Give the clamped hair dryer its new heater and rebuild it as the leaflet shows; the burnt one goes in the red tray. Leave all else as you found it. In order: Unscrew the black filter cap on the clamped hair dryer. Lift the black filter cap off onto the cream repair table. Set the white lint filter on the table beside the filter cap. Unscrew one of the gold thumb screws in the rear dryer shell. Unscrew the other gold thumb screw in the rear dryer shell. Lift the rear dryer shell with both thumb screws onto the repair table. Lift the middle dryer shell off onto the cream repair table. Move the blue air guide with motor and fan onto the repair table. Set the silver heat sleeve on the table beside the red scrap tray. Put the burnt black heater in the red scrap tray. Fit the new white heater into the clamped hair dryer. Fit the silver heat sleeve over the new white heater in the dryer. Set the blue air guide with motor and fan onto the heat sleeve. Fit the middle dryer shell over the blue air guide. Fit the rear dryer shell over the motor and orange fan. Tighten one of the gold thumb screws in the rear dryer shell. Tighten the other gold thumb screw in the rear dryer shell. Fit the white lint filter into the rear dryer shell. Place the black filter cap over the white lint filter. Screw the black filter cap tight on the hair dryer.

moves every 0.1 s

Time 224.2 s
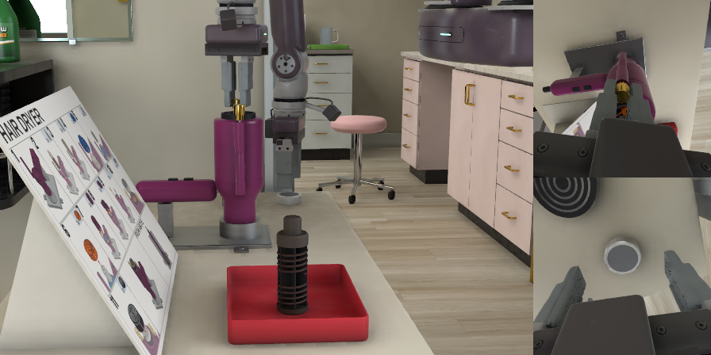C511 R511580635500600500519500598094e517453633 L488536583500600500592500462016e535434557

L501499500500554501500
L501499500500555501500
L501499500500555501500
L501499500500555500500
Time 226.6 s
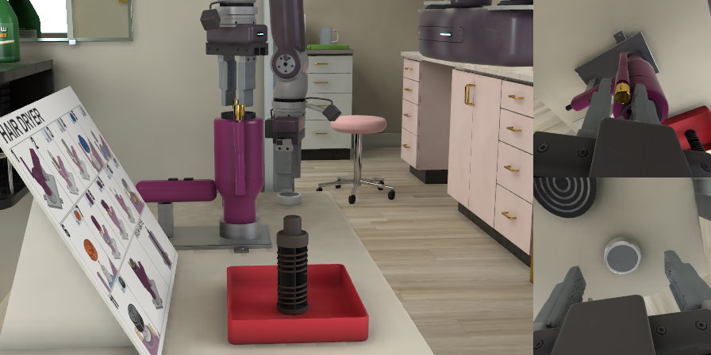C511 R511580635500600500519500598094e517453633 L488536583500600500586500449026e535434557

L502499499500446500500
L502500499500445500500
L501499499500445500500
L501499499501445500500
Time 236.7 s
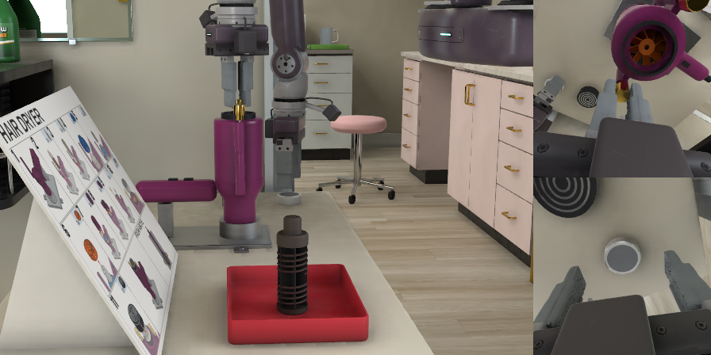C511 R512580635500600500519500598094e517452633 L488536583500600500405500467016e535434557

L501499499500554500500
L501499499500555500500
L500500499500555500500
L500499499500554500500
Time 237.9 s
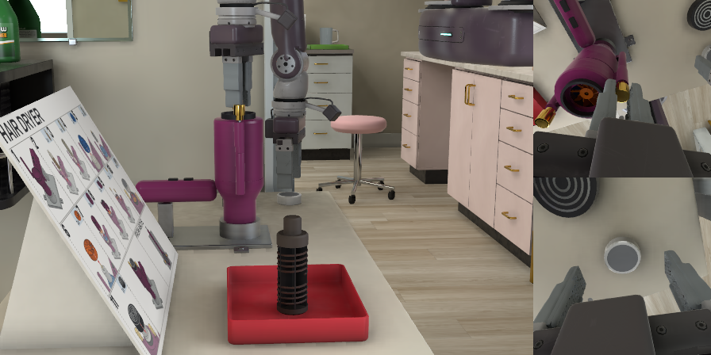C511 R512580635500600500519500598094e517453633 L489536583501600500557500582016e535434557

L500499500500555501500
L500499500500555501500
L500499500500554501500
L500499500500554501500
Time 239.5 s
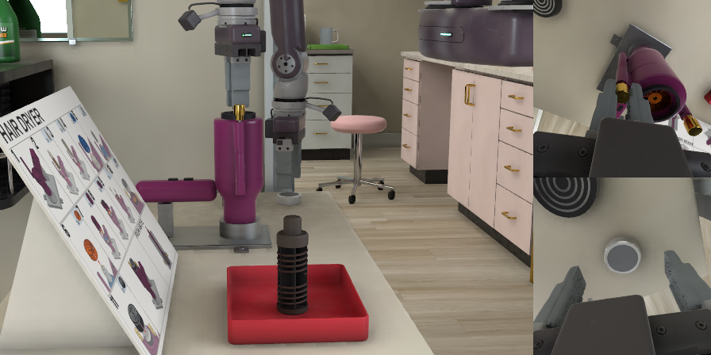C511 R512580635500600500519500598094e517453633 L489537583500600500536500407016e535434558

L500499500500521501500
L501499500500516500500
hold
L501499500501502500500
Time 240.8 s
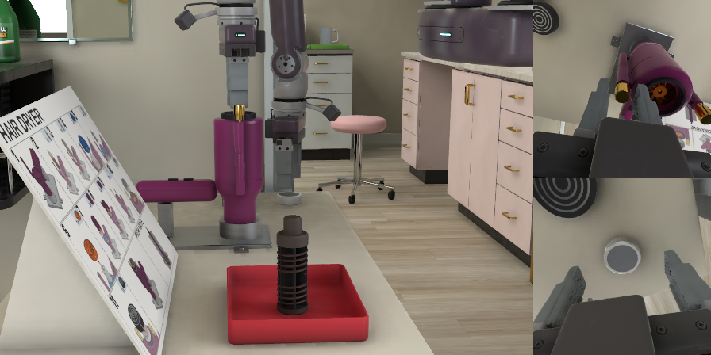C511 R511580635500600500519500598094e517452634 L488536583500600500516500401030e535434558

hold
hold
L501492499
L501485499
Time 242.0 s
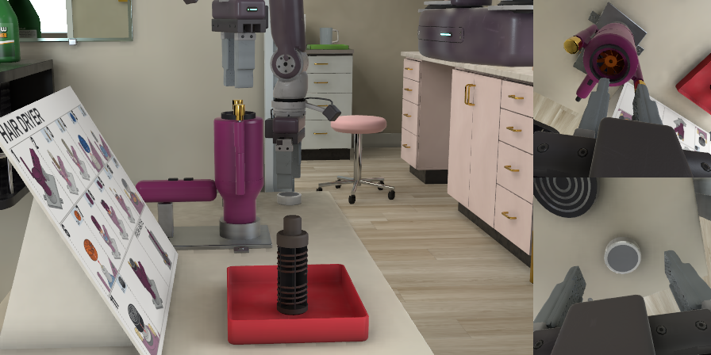C511 R511580635500600500519500598094e517453634 L490527565499600501547501412030e539423546

L502504475500484499500
L501505485499482500500
L502504492499470500500
L502501497500456500500
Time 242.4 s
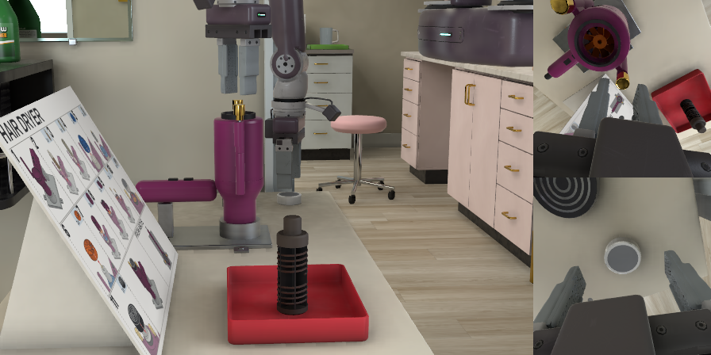C511 R511580635500600500519500598094e517453634 L490529557500600500580500439030e538423542

L501499500500451500500
L501499500500449500500
L501499499500449500500
L501499499500450500500
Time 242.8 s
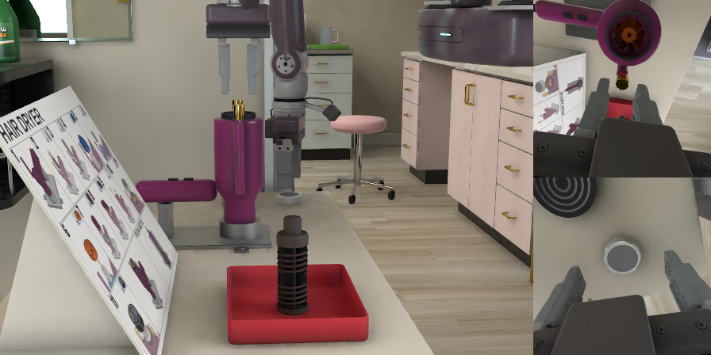C511 R511580635500600500519500598094e517453634 L490529557500600500599500513030e539423542

L501499499500450500500
L501500500500450500500
L501500500500449500500
L501499499501449500500
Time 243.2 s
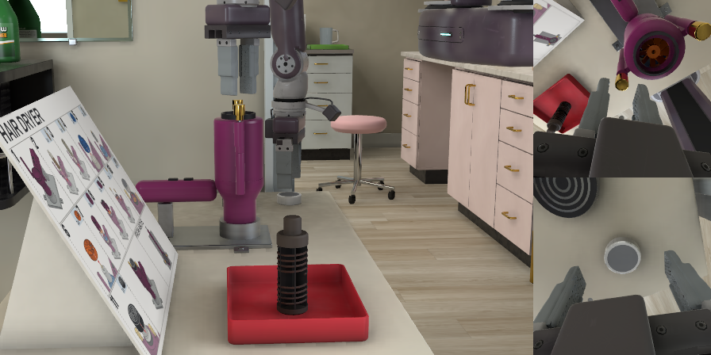C511 R511580635500600500519500598094e517453634 L490529557500600499569500572030e538423543

L501499499501450500500
L502499499500450500500
L501499500500450500500
L501499500500450500500
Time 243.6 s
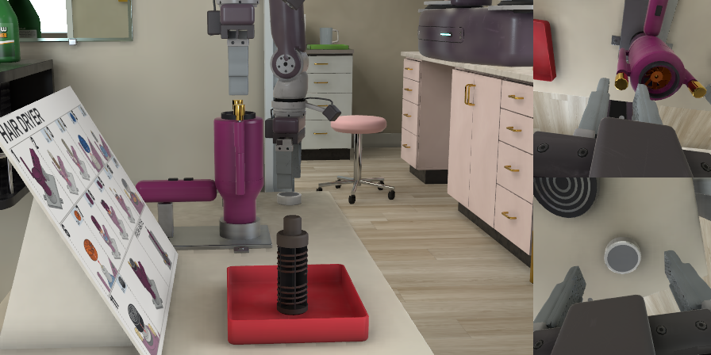C511 R511580635500600500519500598094e517453634 L490529557500600500489500599030e538423543

L501499499500449500500
L501499499501449501500
L501499499501449501500
L501499499500449500500
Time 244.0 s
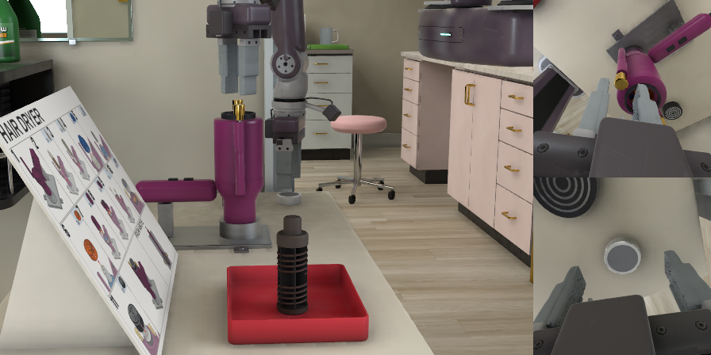C511 R511580635500600500519500598094e517453634 L490529557500600500422500563030e538423543

L501499499500450500500
L501499500500450500500
L501499500501450500500
L501499500501449500500
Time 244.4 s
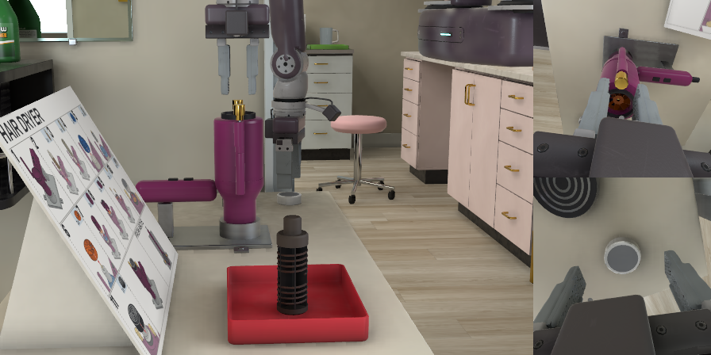C511 R511580635500600500519500598094e517453634 L490529557500600500400500491030e538423543

L501499499500449500500
L501499499500450500500
L501499499500450500500
L501499499500453500500
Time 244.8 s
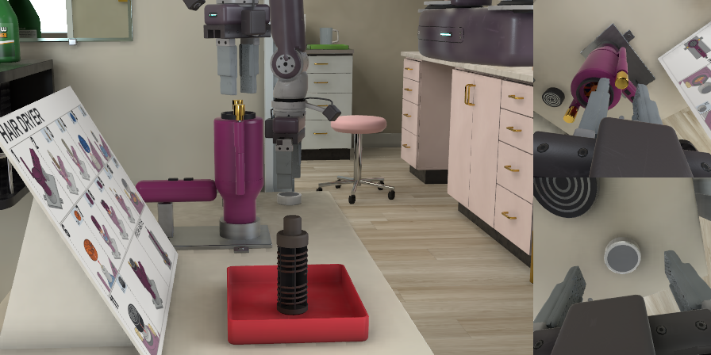C511 R511580635500600500519500598094e517453634 L490529557501600500434501425030e538423542

L501499500500471501500
L501499500500490501500
hold
hold
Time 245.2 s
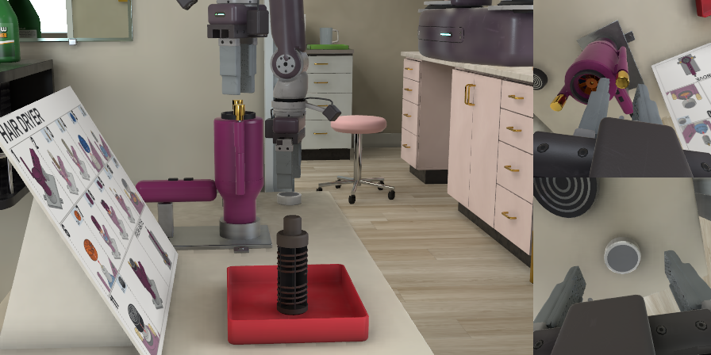C511 R511580635500600500519500598094e517453634 L490529557500600500449500414030e538423543

L502507499500500500497
L502515499
L501516499
L501513499
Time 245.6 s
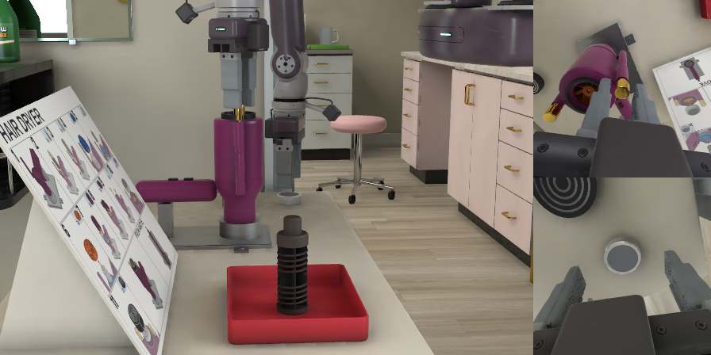C511 R511580635500600500519500598094e517453633 L490535557500600500449500414027e536426543

L501507499
hold
hold
hold
L501500500500500500473
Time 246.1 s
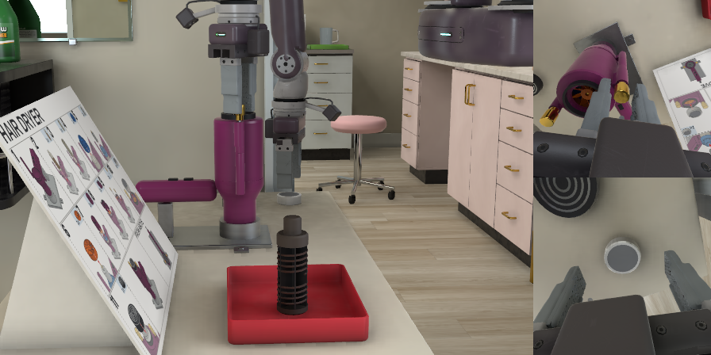C511 R511580635500600500519500598094e517452634 L490536557500600500449500414027e536427543

hold
L501499499
hold
L501499499500504500500
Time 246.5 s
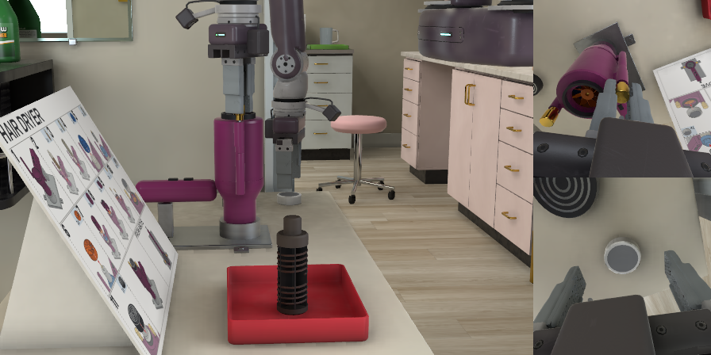C511 R511580635500600500519500598094e517453634 L490536557500600500448500415016e536427543

L501499499500523500500
L501499499500543500500
L501499499500552500500
L501499499500554500500
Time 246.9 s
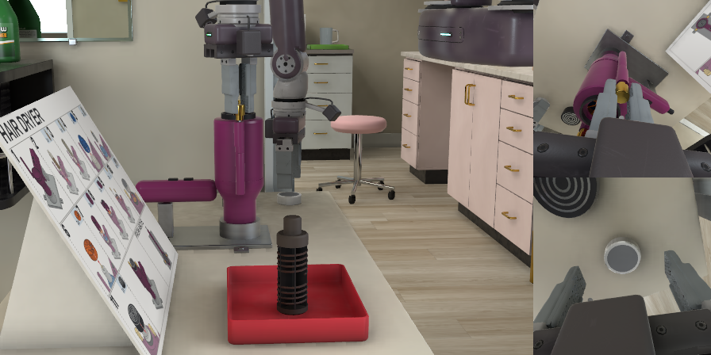C511 R511580635500600500519500598094e517453634 L490536557500600500407500463016e535427543

L501499499500554500500
L501499499500553500500
L501499499499554500500
L501499499499555501500
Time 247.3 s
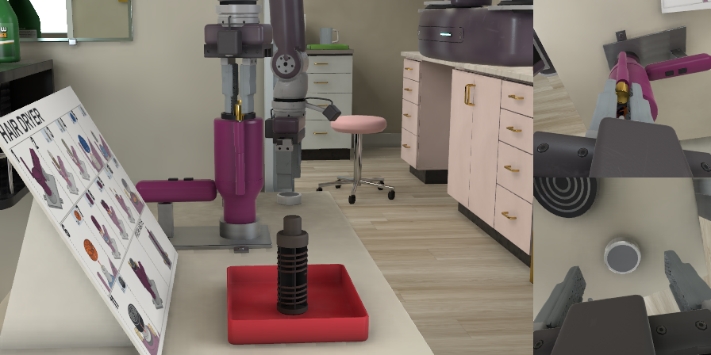C511 R511580635500600500519500598094e517453634 L490536557500600500410500544016e535427543

L500499499500554500500
L500500499500553500500
L500500499500553501500
L500500499500554501500
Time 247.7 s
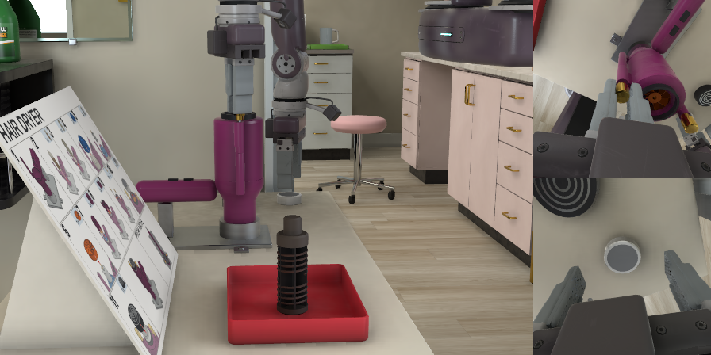C511 R512580635500600500519500598094e517453633 L490536557500600500471500596016e535427543

L500500499500554500500
L500500500500554501500
L500500500500554501500
L500500500500553500500
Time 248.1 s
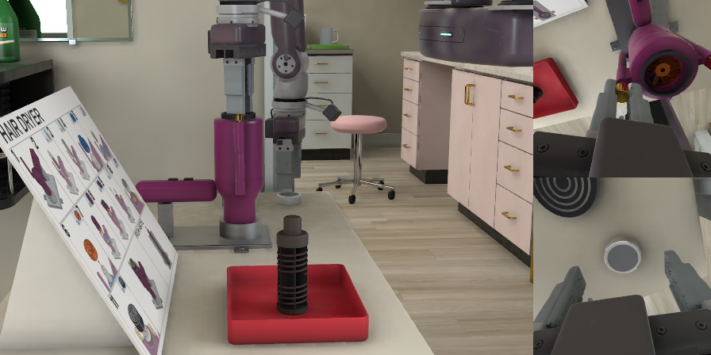C511 R512580635500600500519500598094e516453633 L490536557500600500551500586016e535427543

L500500500500554501500
L500500500500554501500
L500500500500554500500
L500500500500553501500
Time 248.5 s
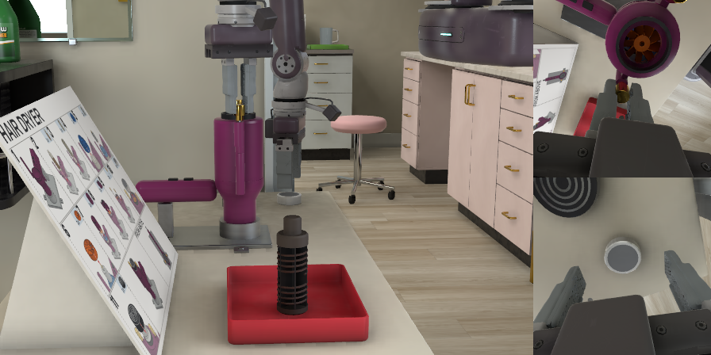C511 R512580635500600500519500598094e516453633 L490536557500600500598500521016e535427543

L500500500500554501500
L500500500500554501500
L501500500500554501500
L501500500500554501500
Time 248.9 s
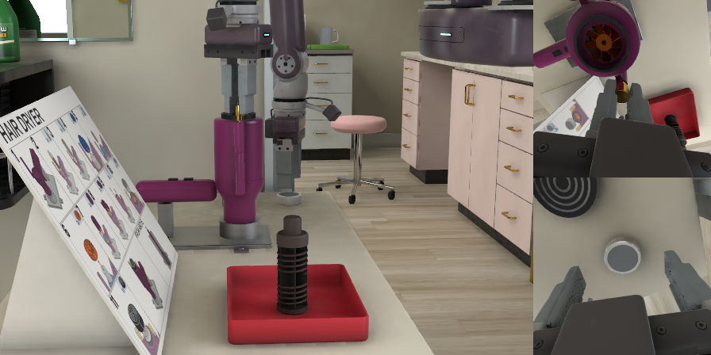C511 R511580635500600500519500598094e517453633 L490536557500600500587500451016e535427543

L501500500500554501500
L501500500500554501500
L501500500500554500500
L501500500500550500500
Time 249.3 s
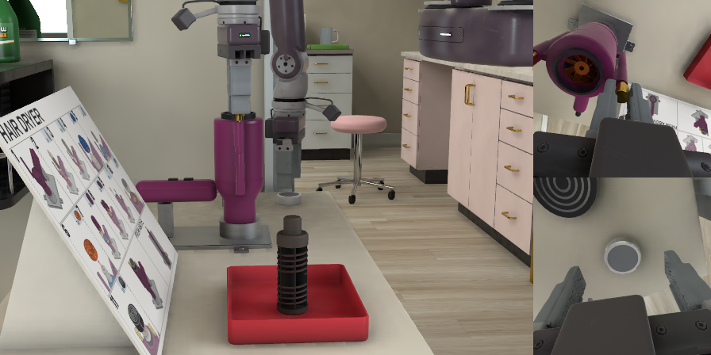C511 R511580635500600500519500598094e517453634 L490536557500600500514500401016e535427543

L501500500500531501500
L501500500500511500500
L501500500500502500500
hold
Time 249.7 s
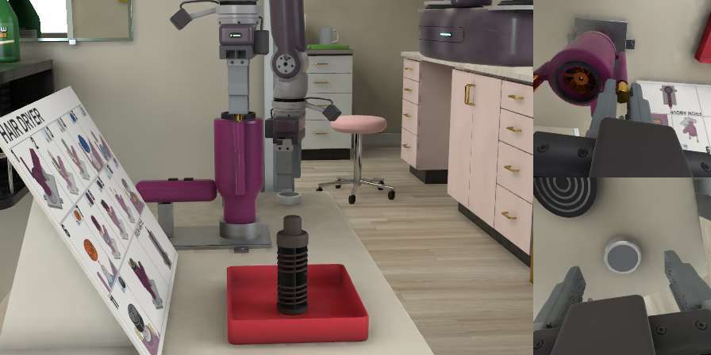C511 R511580635500600500519500598094e517453634 L490536557500600500495500400016e535427544

L501500500500500500510
hold
hold
L501499499
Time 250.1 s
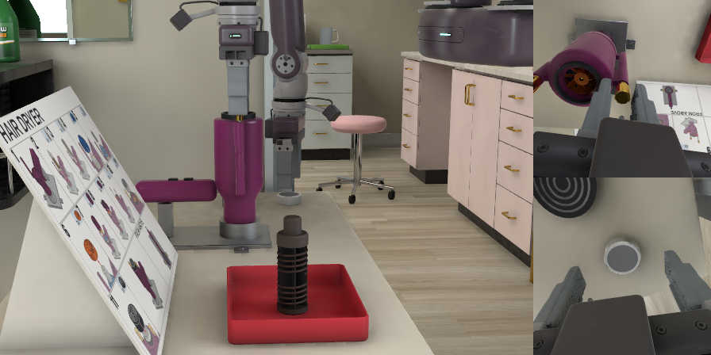C511 R511580635500600500519500598094e517453634 L490536557500600500495500400026e535427544

L501499499500496500500
L501499499501476500500
L501499499501456501500
L501499499500447500500
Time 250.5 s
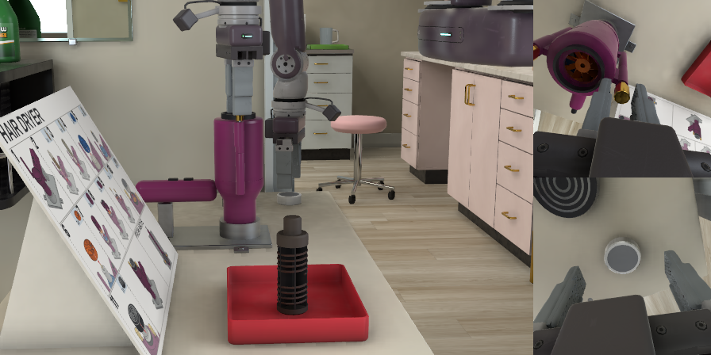C511 R511580635500600500519500598094e517452634 L490536557500600500539500408026e535427543

L501499500500446500500
L501499500500445500500
L501499499500446500500
L501499499500446500500
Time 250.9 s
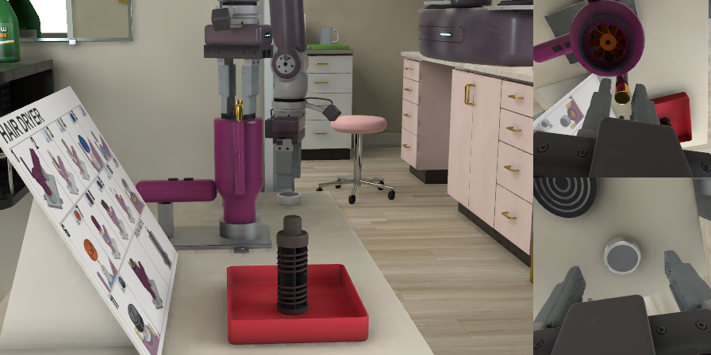C511 R511580635500600500519500598094e517453634 L490536557500600500595500468026e535427543

L501499499500445500500
L501499499500445500500
L501499499500446500500
L502499499501446500500
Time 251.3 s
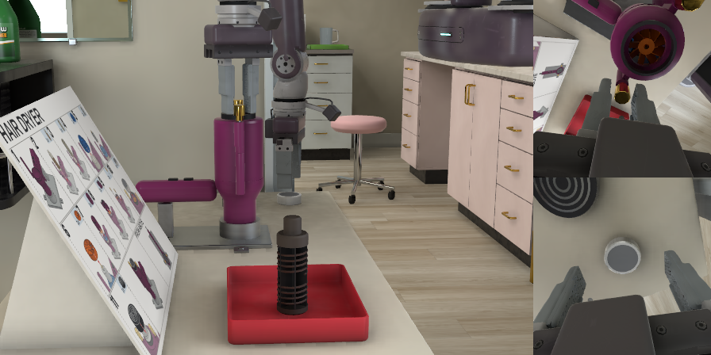C511 R511580635500600500519500598094e517453634 L490536557500600500587500549026e535427544

L502499500501446500500
L501499499500445500500
L501499499500445500500
L501500500500445500500
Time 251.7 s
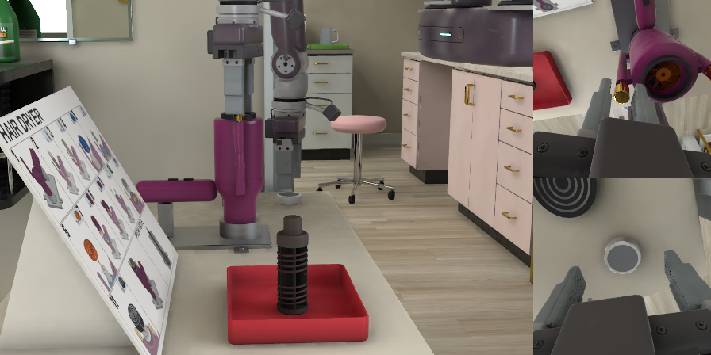C511 R511580635500600500519500598094e517453634 L490536557500600500522500598026e535427544

L501500500500446500500
L501499499501446500500
L501499499501446500500
L501499499500445500500
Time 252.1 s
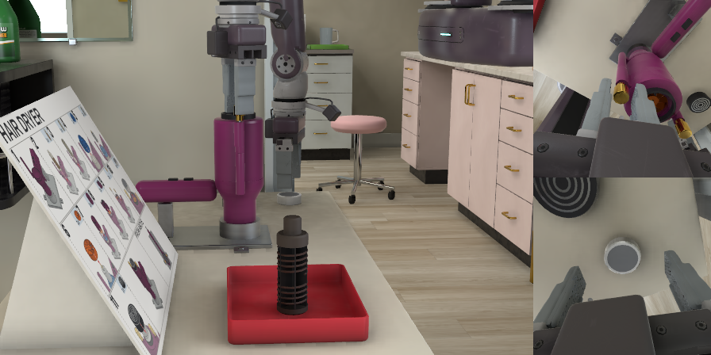C511 R511580635500600500519500598094e517453634 L490536557500600500443500582026e535427544

L501499499500445500500
L501499499500445500500
L502499500500445500500
L502499500500446501500
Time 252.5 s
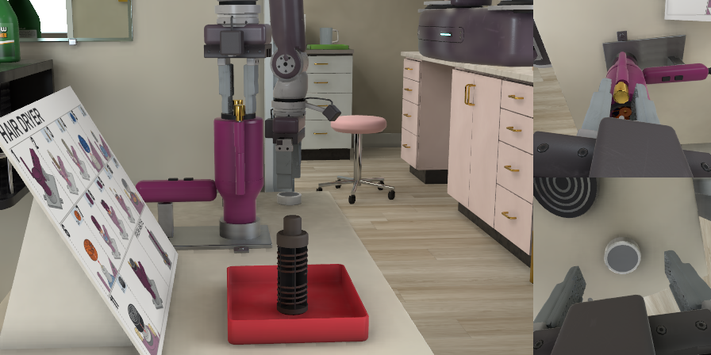C511 R511580635500600500519500598094e517453634 L490536557501600500401501512026e535427544

L501499499500450501500
L501499499501469500500
L501499499501489500500
hold
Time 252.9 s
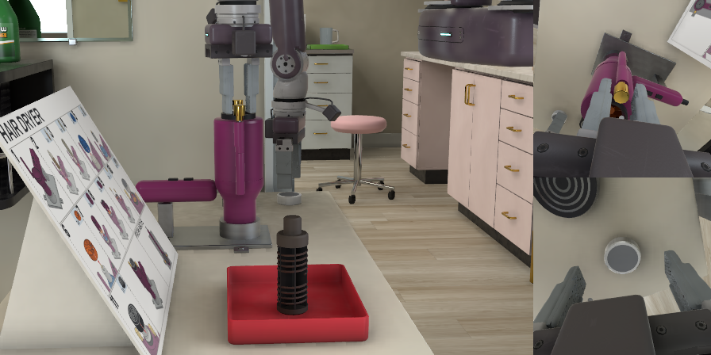C511 R511580635500600500519500598094e517453634 L490536557500600500404500474026e535427543

hold
L501500500500500500474
hold
L501499499
hold
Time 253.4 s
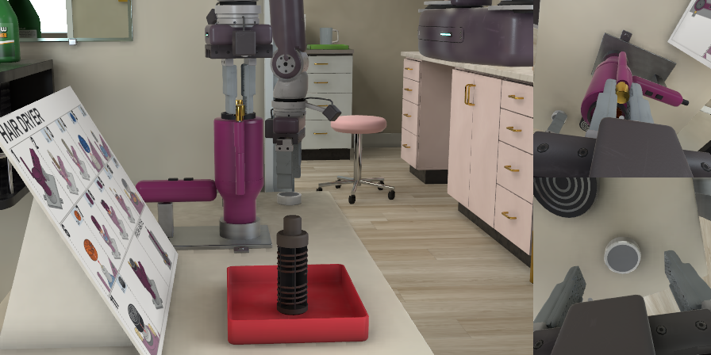C511 R511580635500600500519500598094e517453634 L490536557500600500404500474016e535427543

L501499499500504500500
L501499499500524500500
L501499499500544500500
L501499499500552500500
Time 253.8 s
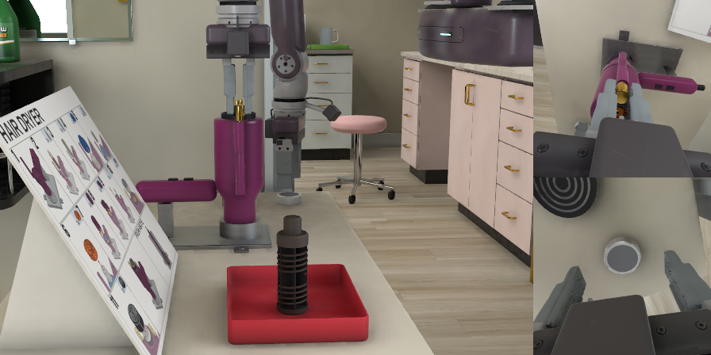C511 R511580635500600500519500598094e517453634 L490536557501600500400501509016e535427543

L501499499500554501500
L501499499500555501500
L501499499499554500500
L501499499499554500500
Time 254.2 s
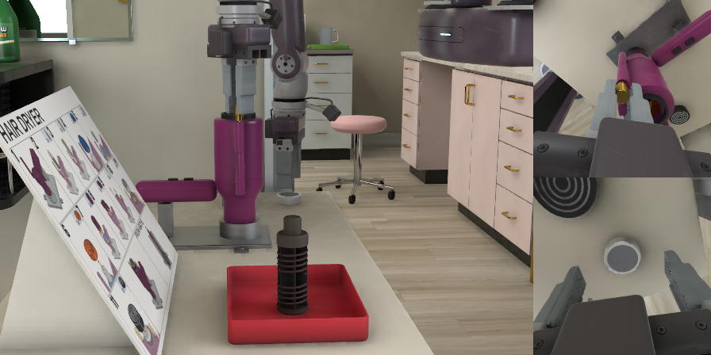C511 R511580635500600500519500598094e517453634 L490536557501600500439500580016e535427544

L501499499500554501500
L500499499500554501500
L500499499500555500500
L500499499500555500500
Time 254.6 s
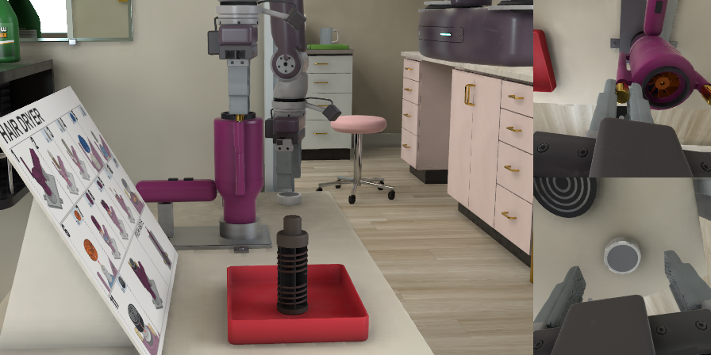C511 R512580635500600500519500598094e517453634 L490536557500600500518500598016e535427543

L500499499500555501500
L500499500500554501500
L500499500500554501500
L501499500500555501500
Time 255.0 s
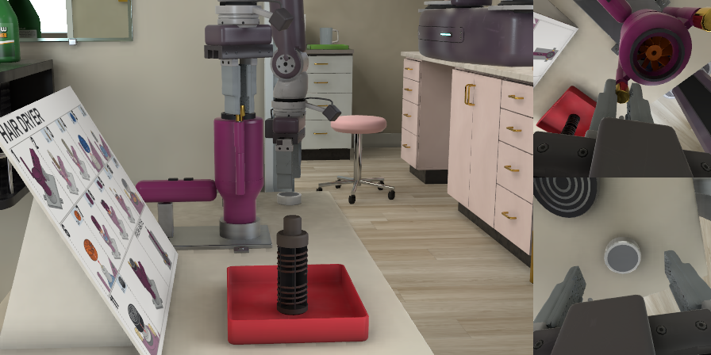C511 R511580635500600500519500598094e517453633 L490536557500600500585500552016e535427543

L501499500500554501500
L501499500500554501500
L501499500500555501500
L501499500500555501500
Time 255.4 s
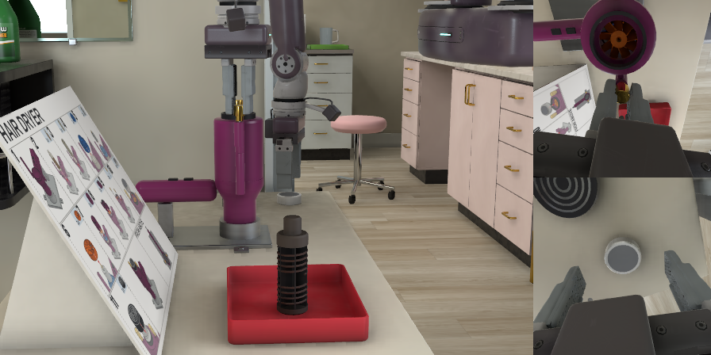C511 R511580635500600500519500598094e517453633 L490536557501600500596500471016e535427543

L501499500500554501500
L501499500500555501500
L501499500500554501500
L501499500500554501500
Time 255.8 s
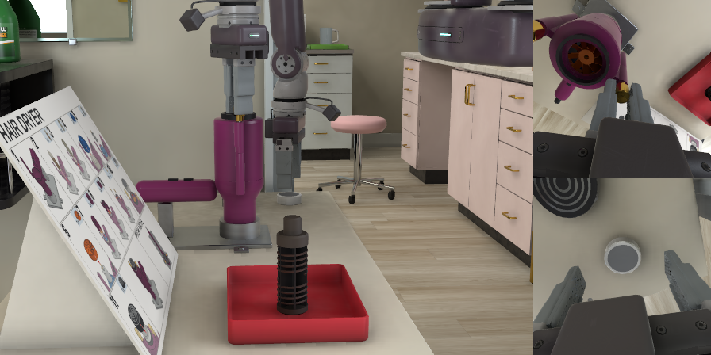C511 R511580635500600500519500598094e517452634 L490536557501600500543500410016e535427544

L501499500500551501500
L501499500500531500500
L501499500500510500500
hold
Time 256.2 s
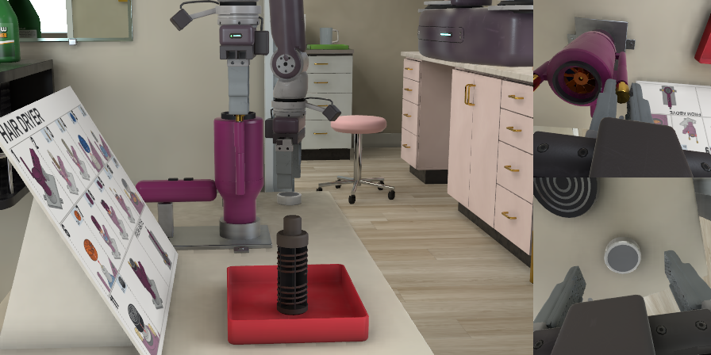C511 R511580635500600500519500598094e517452634 L490536557500600500496500400016e535427544

hold
L501499499500500500510
hold
hold
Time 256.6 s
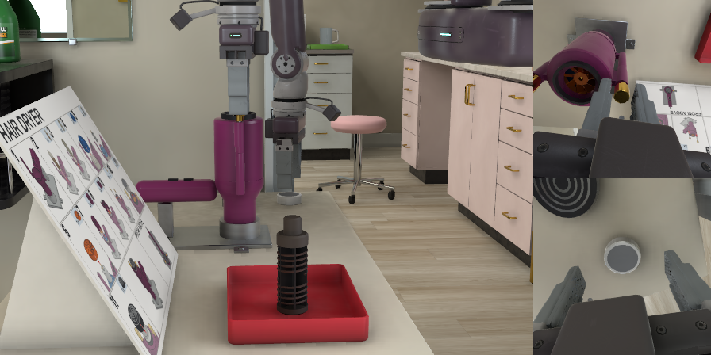C511 R511580635500600500519500598094e517453634 L490536557500600500495500400026e535427544

hold
L501499500500487500500
L501499500500465500500
L501499499501451500500
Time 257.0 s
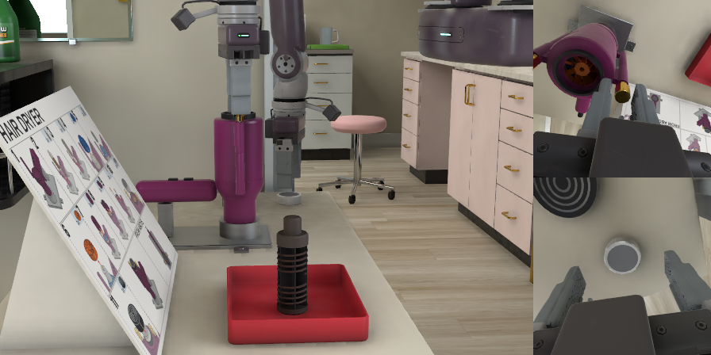C511 R511580635500600500519500598094e517453634 L490536557500600500520500402026e535427544

L501500499501446501500
L501500499500445500500
L501499499500445500500
L501499499500446500500
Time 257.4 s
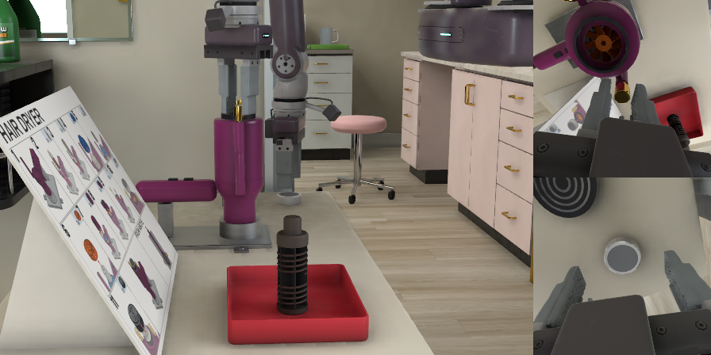C511 R511580635500600500519500598094e517453634 L490536557500600500591500458026e535427543

L502499500500446500500
L501499500500445500500
L501499499500446500500
L501499499500446500500
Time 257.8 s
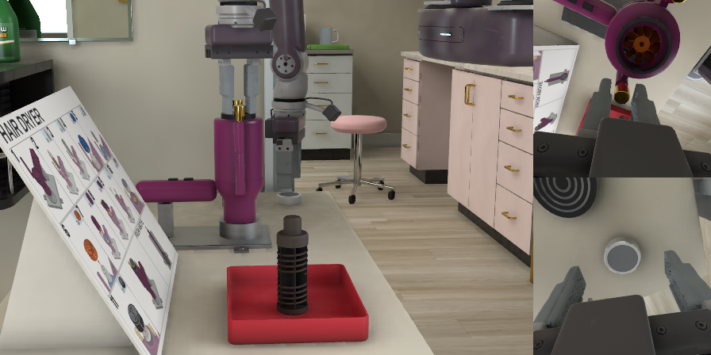C511 R511580635500600500519500598094e517453634 L490536557500600500592500539026e535427544

L501499499501445500500
L501499499501445500500
L501499499500446500500
L501499500500446500500
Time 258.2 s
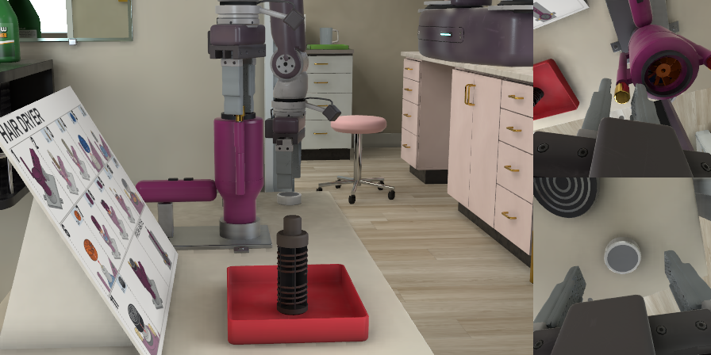C511 R511580635500600500519500598094e517453634 L490536557500600500533500594026e535427544

L501499500500445500500
L501499499501445500500
L501500499501445500500
L502500499500446500500
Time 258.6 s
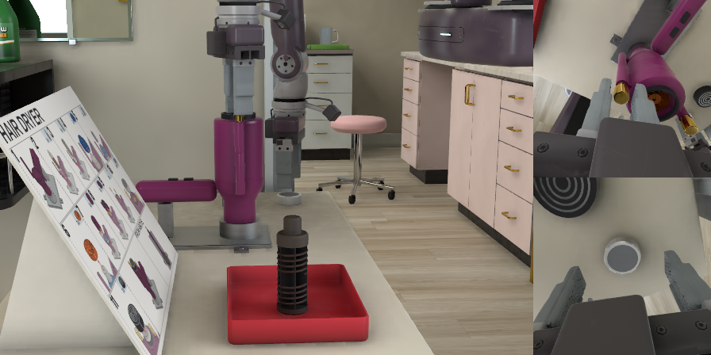C511 R511580635500600500519500598094e517453634 L490536557500600500451500587026e535427544

L501499499500446500500
L501499500500446500500
L501499500500445500500
L501499499500445501500
